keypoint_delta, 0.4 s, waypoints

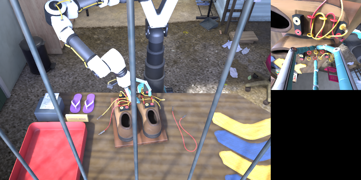R 0 925 816, 38 93 0, 21 -9 97, 39, tips 0 -8 200, 8 5 200, -52 30 200. Base. Camera 1835, -1 72 69, 100 2 0

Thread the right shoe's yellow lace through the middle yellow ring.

R508504503498500495500499504t500500500i500500500m500500500 B500500500
